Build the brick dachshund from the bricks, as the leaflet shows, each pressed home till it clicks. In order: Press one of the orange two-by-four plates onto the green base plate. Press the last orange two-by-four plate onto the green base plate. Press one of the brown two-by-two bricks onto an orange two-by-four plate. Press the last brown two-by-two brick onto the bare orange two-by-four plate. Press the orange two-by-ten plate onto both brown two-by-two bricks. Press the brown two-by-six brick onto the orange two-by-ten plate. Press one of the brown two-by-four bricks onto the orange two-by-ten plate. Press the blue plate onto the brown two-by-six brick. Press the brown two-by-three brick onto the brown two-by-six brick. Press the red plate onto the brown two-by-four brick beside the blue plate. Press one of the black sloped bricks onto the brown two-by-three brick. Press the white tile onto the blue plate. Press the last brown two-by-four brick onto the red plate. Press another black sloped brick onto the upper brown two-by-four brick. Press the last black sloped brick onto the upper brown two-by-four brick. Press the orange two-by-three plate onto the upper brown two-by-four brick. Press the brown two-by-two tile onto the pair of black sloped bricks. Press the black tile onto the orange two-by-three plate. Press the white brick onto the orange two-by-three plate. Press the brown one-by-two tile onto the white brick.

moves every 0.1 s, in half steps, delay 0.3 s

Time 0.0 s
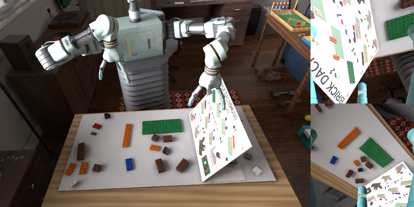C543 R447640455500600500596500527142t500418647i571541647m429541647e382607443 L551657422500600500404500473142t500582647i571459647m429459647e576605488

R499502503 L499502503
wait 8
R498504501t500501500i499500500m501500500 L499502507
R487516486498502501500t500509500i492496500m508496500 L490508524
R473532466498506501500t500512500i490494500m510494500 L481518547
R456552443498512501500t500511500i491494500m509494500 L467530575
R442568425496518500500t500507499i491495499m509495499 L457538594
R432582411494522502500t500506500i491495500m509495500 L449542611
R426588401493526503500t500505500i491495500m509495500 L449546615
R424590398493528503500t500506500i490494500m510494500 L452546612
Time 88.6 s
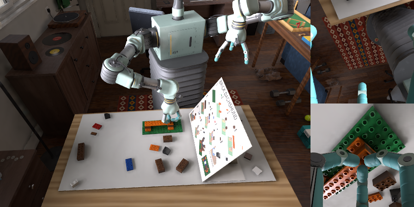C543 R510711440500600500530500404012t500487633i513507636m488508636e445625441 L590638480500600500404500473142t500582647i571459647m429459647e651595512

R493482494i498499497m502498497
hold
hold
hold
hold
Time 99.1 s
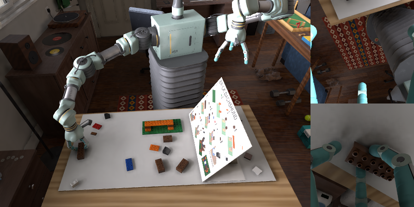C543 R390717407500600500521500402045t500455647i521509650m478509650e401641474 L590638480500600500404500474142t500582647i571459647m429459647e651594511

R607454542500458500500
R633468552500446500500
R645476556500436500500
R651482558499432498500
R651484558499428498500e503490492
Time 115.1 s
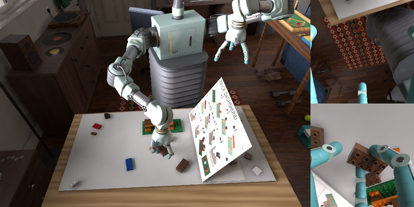C543 R500704394500600499436501577044t500457645i521509650m478509650e448629440 L590638480500600500404500474142t500582647i571459647m429459647e651594512

R527474634502416499500
R527474636502420499500
R526478632503428501500
R524486622501440502500
R517508593501458502500
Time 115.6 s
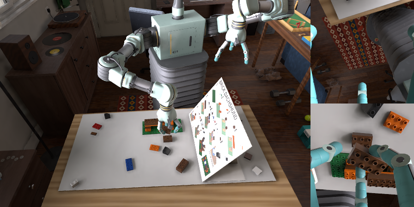C543 R507698424501600500402501521044t500457645i521509650m478509650e441622443 L590638480500600500404500474142t500582647i571459647m429459647e651594512

R511532561502474499500
R504546531502488499500e515518494
R501546513
R500532504
hold
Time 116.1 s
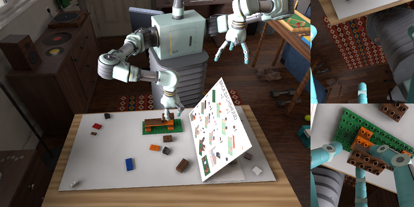C543 R510700439500600500400500496044t500457645i521509650m478509650e442622442 L590638480500600500404500474142t500582647i571459647m429459647e651594511

hold
hold
hold
hold
hold
hold
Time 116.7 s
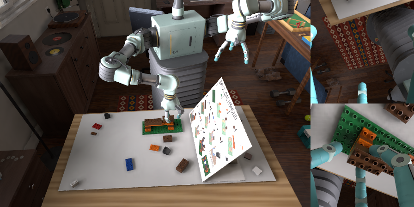C543 R510704439500600500400500496044t500457645i521509650m478509650e443624442 L590638480500600500404500474142t500582647i571459647m429459647e651594512

R500502500
hold
hold
R498502501
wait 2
R498506501498498501500
R496510502497498503500
R494514502
R494512502
R494512500
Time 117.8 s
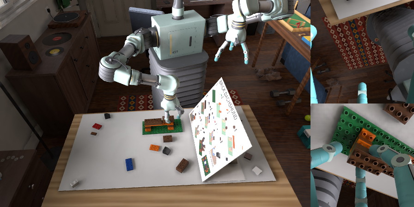C543 R509705439499600499400499495044t500457645i521509650m478509650e443624442 L590638480500600500404500474142t500582647i571459647m429459647e651595512

R496510500
hold
R499506503
hold
R498504505
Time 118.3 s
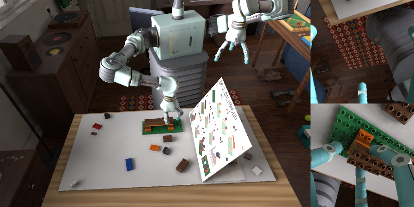C543 R509707438499600499400499495044t500457645i521509650m478509650e443625442 L590638480500600500404500474142t500582647i571459647m429459647e651595512

R499508503
R499512503
hold
hold
hold
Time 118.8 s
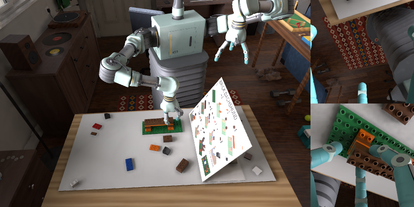C543 R509707439499600499400499495044t500457645i521509650m478509650e443626442 L590638480500600500404500474142t500582647i571459647m429459647e651594512

Ri509505501m490506501
Ri509505500m491505500
hold
Ri506505499m493505499
Ri505505498m495506498
Ri505505498m496505498
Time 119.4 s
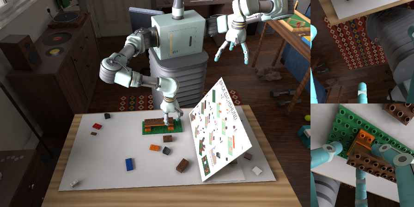C543 R509708439499600499400499495055t500457645i528513650m471513650e443626441 L590638480500600500404500473142t500582647i571459647m429459647e651595512

Ri503503498m498503498
Ri502502498
Rm500501499
hold
hold
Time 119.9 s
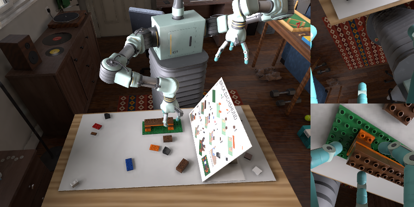C543 R509708439499600499400499495064t500457645i534519648m466519648e443626441 L590638480500600500404500474142t500582647i571459647m429459647e651594512

R499490503t500506494i497499490m503499490
R499480503501500497500t500511490i493497486m506497486
R499468503t500512489i493497488m506497488
R499468503t500509493i492495494m508496494
R499476503i491495498m509495498
Ri489493500m511493500
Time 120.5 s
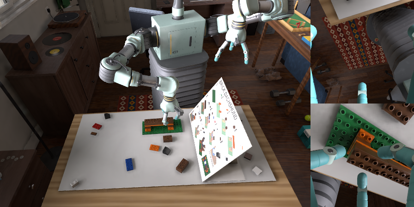C543 R509706439500600500400500495048t500468636i527516634m473516634e442625442 L590638480500600500404500474142t500582647i571459647m429459647e651594512

Rt500503499i490494500m510494500
Rt500506500i496497500m505497500
Rt500510500i495497500m505497500
R498504501500498500500t500512500i497498500m503498500
R494508502500486500500t500502498i494497497m506497497
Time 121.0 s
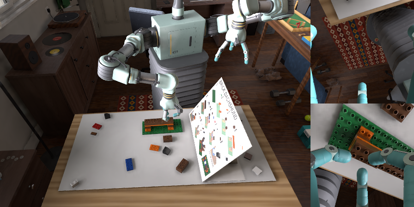C543 R509702439500600500400500495023t500475633i515508633m485508633e442623442 L590638480500600500404500474142t500582647i571459647m429459647e651595512

R488514503500472500500t500501500i499499500m501499500
R484518503500460500500t500502499i497498498m503498498
R482520503500458500500t500508497i492496495m508496495
R486518504500468500500t500501500i500501500m500501500
R493516503t500500501i503502502m496502502
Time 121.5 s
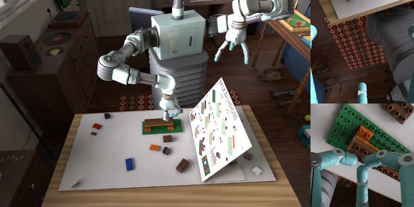C543 R507704439500600500401500483010t500484632i510506632m490506632e441623443 L590638480500600500404500474142t500582647i571459647m429459647e651595512

R497516503t500499502
R499518503
R499518503
R499522503i501500501
R498526501i502500502
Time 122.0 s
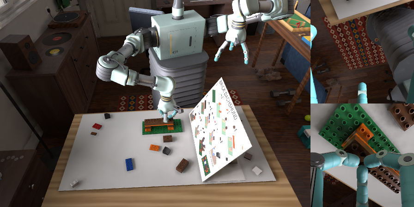C543 R506707439500600500405500469009t500487632i510506632m489506632e440624443 L590638480500600500404500474142t500582647i571459647m429459647e651594512

R498530501t500499502m499500502
R498534501t500500501i500500501m500500501
R496534502t500501500i498498499m503498499
R496534502t500502500i497498499m504498499
Ri497498499m503498500
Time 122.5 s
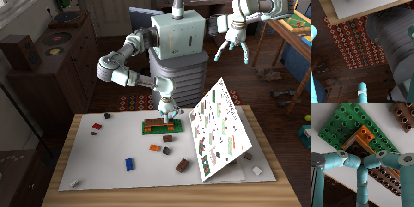C543 R506708439500600499405500469007t500489630i509506630m490506630e440625443 L590638481500600500404500474142t500582647i571459647m429459647e651595511

Rt500501502i497498500m502499501
R493526503
R493508503i498498501
R493490503
R493474503
R495460504m501500501
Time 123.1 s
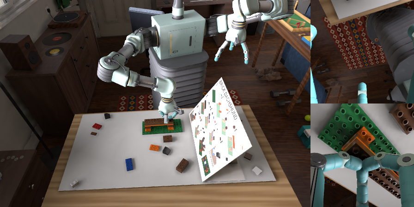C543 R506709439500600499405500469000t500491628i506504628m493504628e440626443 L590638481500600500404500474142t500582647i571459647m429459647e651595511

R491452510t500496503i505503503m496503504
R489454515
R488468514
Rm498501501
hold
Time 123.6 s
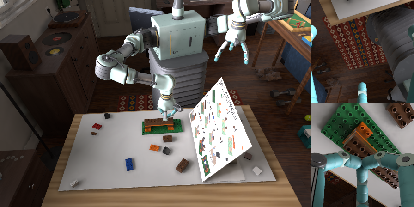C543 R504701440500600500405500469008t500488632i510506632m490506632e438621444 L590638481500600500404500474142t500582647i571459647m429459647e651594512

hold
hold
hold
R487492484500510500500t500492500i507504500m493504500
R471486462500522500500t500483500i514508500m485508500
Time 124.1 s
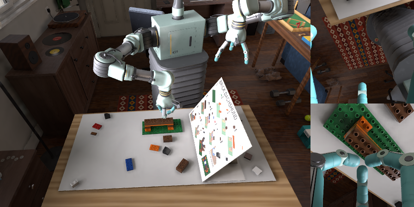C543 R504699440500600500405500469010t500487632i511507632m489507633e437620445 L590638480500600500404500473142t500582647i571459647m429459647e651595512

R448490429500544500500t500483501i515509500m485509500
R432504407500560500500
R422518392500576500500m495503500
R420526388500584500500
R422528392498588501500t500500499
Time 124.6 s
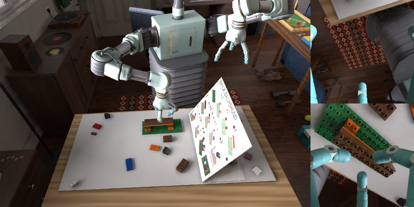C543 R496698429500600500400500494046t500469633i527516632m474516633e432620447 L590638480500600500404500474142t500582647i571459647m429459647e651594512

R425526395498588501500
R427526399498588501500e501516497
R427524399498588501500e507518495
R426526397498588501500e519520488
R422528394498588501500
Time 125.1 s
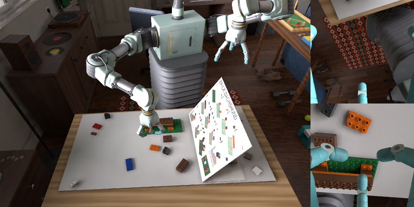C543 R481703409500600501412500548048t500468633i528516632m472516633e427625450 L590638480500600500404500474142t500582647i571459647m429459647e651594512

R425528395498582501500
R429528400498574501500
R437530414498560501500
R449534430498546501500
R468536455498528501500
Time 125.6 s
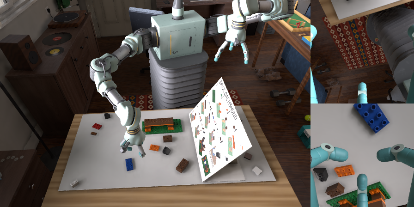C543 R463709385501600501461500592048t500468633i528516632m472516633e432631447 L590638480500600500404500473142t500582647i571459647m429459647e651595512

R484536478
R496526495
R499514503498502501500
R499504503
hold
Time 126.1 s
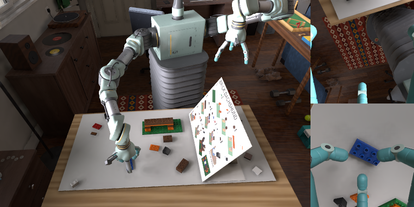C543 R457716377501600500476500597048t500468633i528516632m472516633e440638443 L590638480500600500404500474142t500582647i571459647m429459647e651595512

hold
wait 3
R502498506
hold
hold
hold
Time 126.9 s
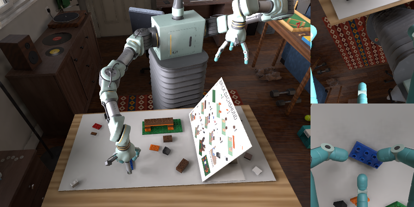C543 R457716377500600500477500597048t500468633i528516632m472516633e439638443 L590638480500600500404500473142t500582647i571459647m429459647e651595512

hold
R502516504
R502530504500498500500
R502540504
R501538502
R499528503
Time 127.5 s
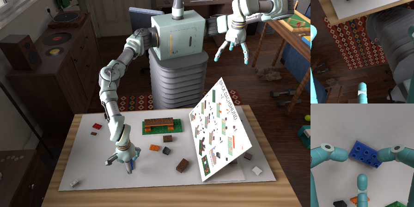C543 R457718377500600500477500597048t500468633i528516632m472516633e440639443 L590638480500600500404500474142t500582647i571459647m429459647e651595512

R502520504
hold
hold
hold
hold
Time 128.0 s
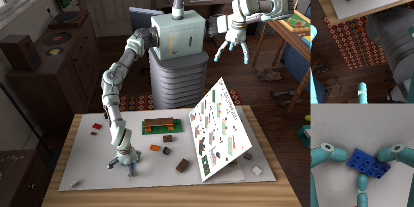C543 R457723377500600500477500597048t500468632i528516632m473516632e441642443 L590638480500600500404500474142t500582647i571459647m429459647e651595512

Rt500507500i493495500m507496500
Rt500500501i498499500m501499500
Rt500501500i496498499m503498499
R500504504t500505498i493496497m507496497
hold
hold
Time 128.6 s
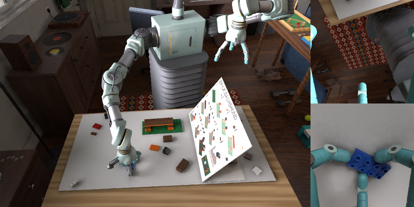C543 R458723377500600500476500597039t500472632i524514631m476514632e441642443 L590638480500600500404500473142t500582647i571459647m429459647e651595512

hold
R500494504i494498498
R500484504
R500468506501498502500
R505452513498494501500t500501500m506498498
R521446539498480501500
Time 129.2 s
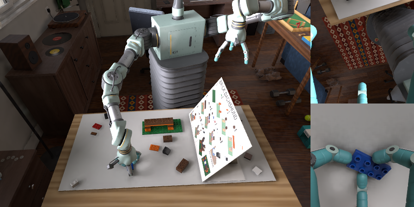C543 R458723377500600500476500597034t500475631i522512631m478512631e441642443 L590638480500600500404500474142t500582647i571459647m429459647e651595512

R538446569500464500500m507499497
R555456598500444500500
R564462616502430499500i493499497m507500497
R568468623502420499500
R568472623502416499500
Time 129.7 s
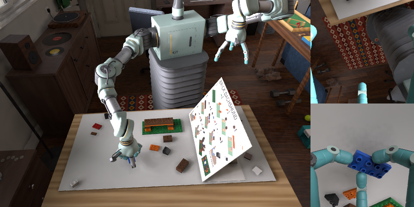C543 R463712386500600500460500592034t500476631i522512632m478512631e432633446 L590638480500600500404500474142t500582647i571459647m429459647e651595512

R565474618500416500500
R566474615500416500500
R567474617502418499500
R565474618503420501500
R564476614502428499500
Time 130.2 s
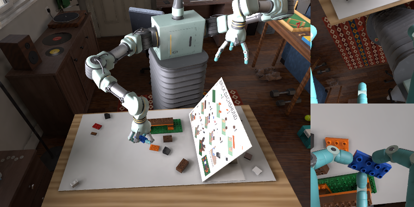C543 R477706410500600499416501554034t500476631i522512632m478512632e423627452 L590638480500600500404500473142t500582647i571459647m429459647e651595512

R558480606502436499500t500499500
R550490592502450499500i492499497
R540500574500462500500
R528512551500476500500t500502499i495498498m505498498
R516522528e515502489
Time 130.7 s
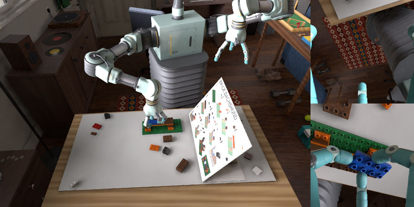C543 R491701434500600500400500504034t500475631i522512632m478512632e425623451 L590638480500600500404500474142t500582647i571459647m429459647e651595512

R505522513502496499500e510502493
hold
hold
hold
hold
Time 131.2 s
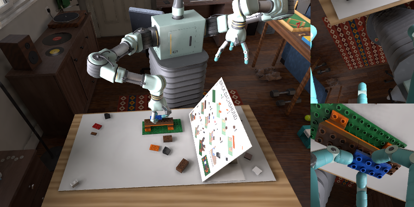C543 R494704438500600500400500496034t500476631i522511632m478511632e428623449 L590638480500600500404500474142t500582647i571459647m429459647e651594511

R501500502
hold
hold
R500502500
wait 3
R498506501502500504500
R496512502503502507500
R496516502t500501500
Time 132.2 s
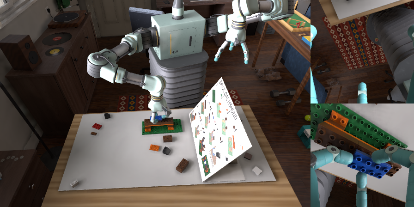C543 R494704438500600500400500496034t500476631i522511632m478511632e428623449 L590638480500600500404500474142t500582647i571459647m429459647e651594511

R497516503502500506500
R499512503
R500508504
R500506504
R499506503
